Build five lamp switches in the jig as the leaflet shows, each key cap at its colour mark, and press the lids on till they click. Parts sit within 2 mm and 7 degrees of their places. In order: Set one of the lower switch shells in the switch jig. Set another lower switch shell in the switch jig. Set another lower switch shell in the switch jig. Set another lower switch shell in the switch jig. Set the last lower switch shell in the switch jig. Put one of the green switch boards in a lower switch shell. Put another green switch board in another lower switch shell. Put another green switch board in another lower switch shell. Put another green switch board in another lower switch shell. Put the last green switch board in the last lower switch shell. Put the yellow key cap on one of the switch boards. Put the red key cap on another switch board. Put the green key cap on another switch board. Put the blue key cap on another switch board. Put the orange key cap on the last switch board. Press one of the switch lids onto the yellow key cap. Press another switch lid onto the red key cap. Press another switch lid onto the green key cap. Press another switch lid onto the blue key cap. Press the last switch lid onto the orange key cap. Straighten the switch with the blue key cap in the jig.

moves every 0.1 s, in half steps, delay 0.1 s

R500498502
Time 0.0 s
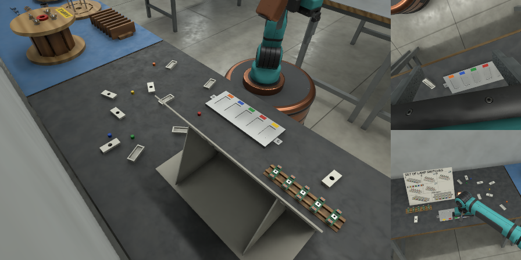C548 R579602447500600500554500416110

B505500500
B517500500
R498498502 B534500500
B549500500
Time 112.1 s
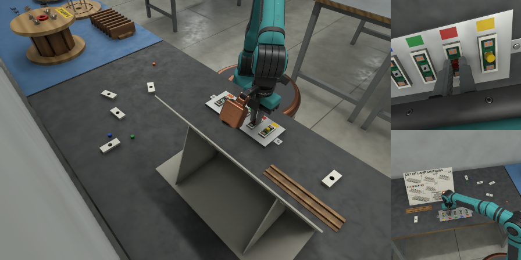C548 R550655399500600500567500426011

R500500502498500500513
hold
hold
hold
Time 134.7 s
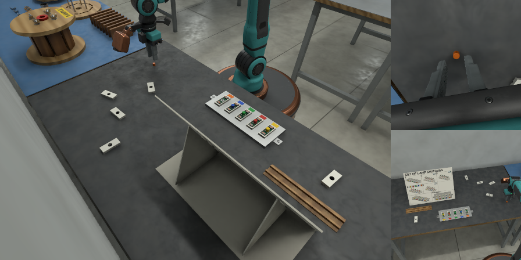C548 R451651494500600500566500425028

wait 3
R502498500
hold
hold
R502508500500502500500
R502516500500504500500
R502528500500506500500
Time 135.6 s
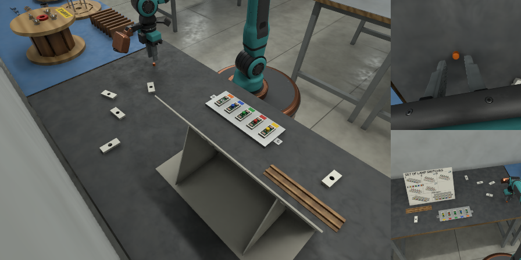C548 R451652494500600500566500425028

R502532500
R502532502
R502526502500502500500
R502518502
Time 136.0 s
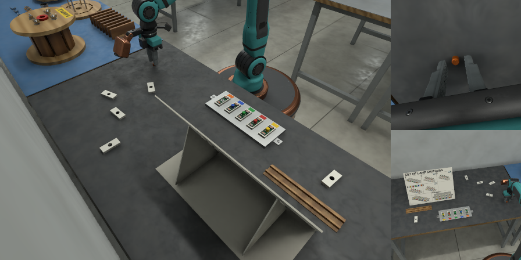C548 R451657494500600500564500423028

R500510500
hold
hold
hold
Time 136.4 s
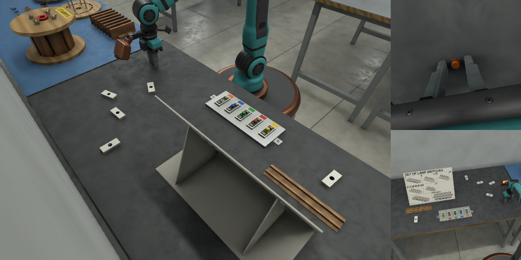C548 R451659494500600500564500423028

R502498502500500500480
hold
hold
hold
hold
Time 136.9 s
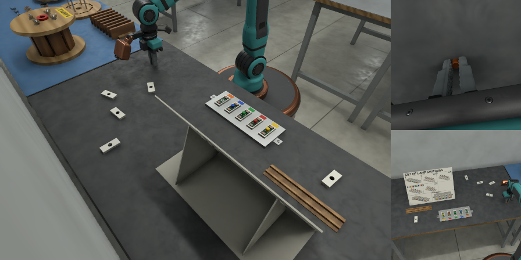C548 R451659494500600500564500423011

hold
R502486500
R502470500
R511444492
R523426482
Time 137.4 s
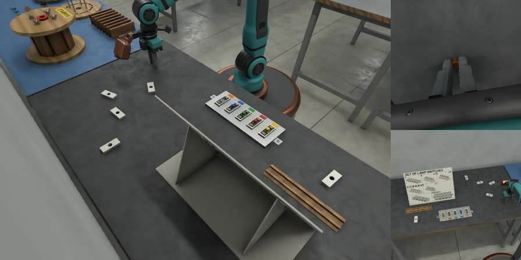C548 R451658494500600500564500423011

R549422457
R574430435
R595450413500498500500
R607468405
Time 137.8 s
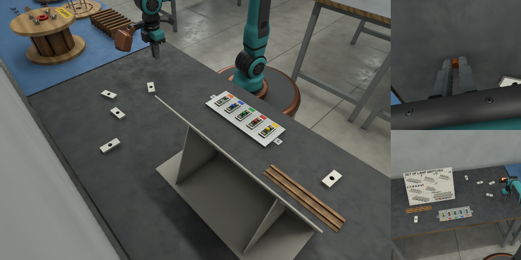C548 R457647489500600500564500423011

R611486400
R613494400498498498500
R613498400
R613498400498498498500
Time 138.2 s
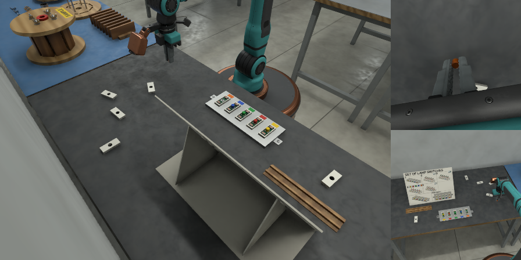C548 R476643471499600501565501424011

R613498400
R613498400
R613500400498498498500
R615500399
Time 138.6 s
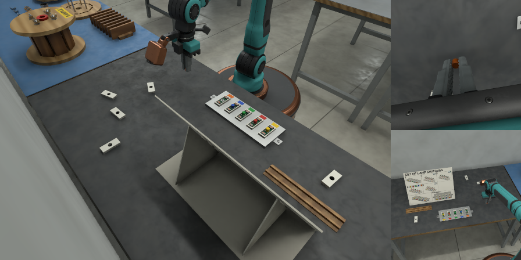C548 R492643457499600500565501424011

R615500399
R613502400500498498500
R604510407
R592520419
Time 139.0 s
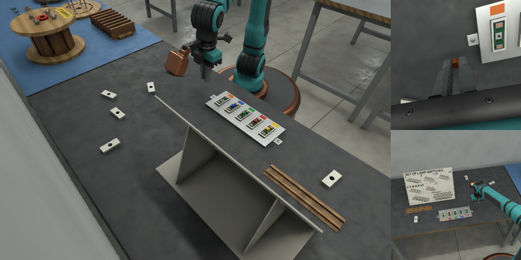C548 R510643441499600500566500425011

R569532440
R546540460
R525538480
R511530492
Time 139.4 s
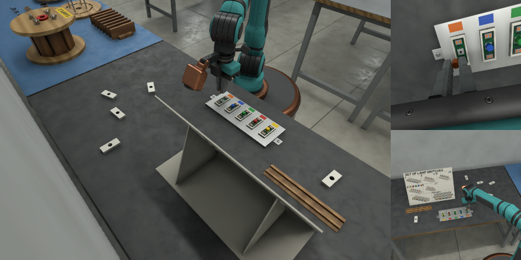C548 R523647429500600501566501425011

R504518499
hold
hold
hold
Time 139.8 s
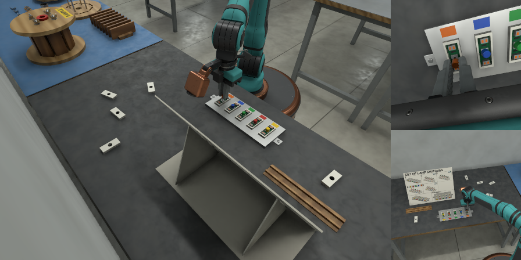C548 R524651428500600500566500425011

hold
hold
hold
R499496504
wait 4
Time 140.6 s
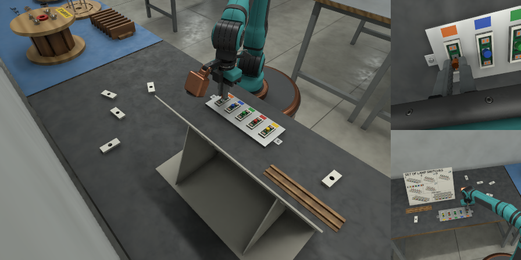C548 R524651428500600500566500425011

R500504502
R500510502
R500514502
R500512502
R502510502
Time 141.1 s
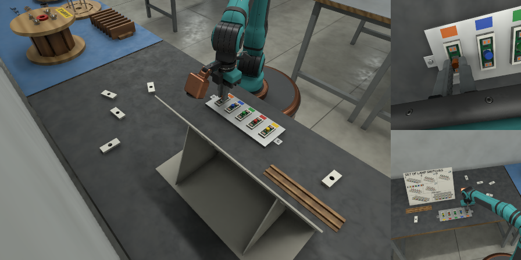C548 R524653428500600500566500425011

R502508502
R500506502
R500504502
hold
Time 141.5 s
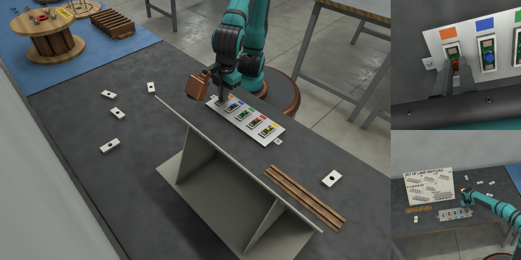C548 R524655428500600500566500425011

hold
R500500502500500500513
hold
hold
hold
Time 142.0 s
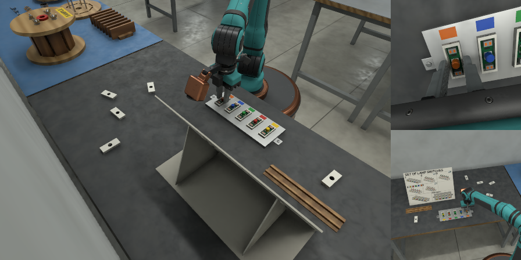C548 R524655428500600500566500425024

R501490504
R501478504
R506458497
R516438485
R534432462500500500518
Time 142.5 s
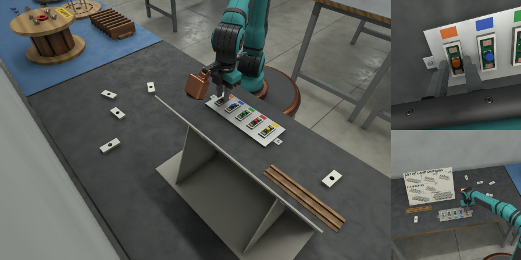C548 R524653428500600500566500425024

R560440435500502500500
R578458410
R592476395
R597488392500502500500
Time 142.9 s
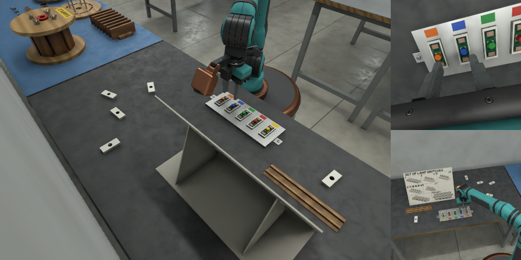C548 R531643419500600500566500425042

R599496390498504500500
R599498390
R597498390498504498500
R597498390500504498500
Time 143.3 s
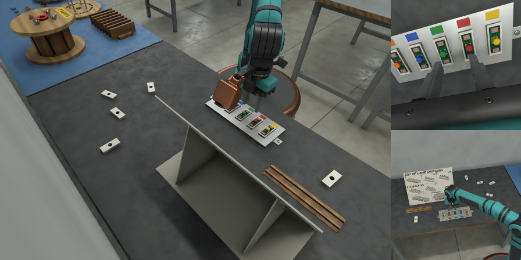C548 R547642401499600500565501424042

R597498390
R597498390500504500500
R597498390
R597498392498504498500
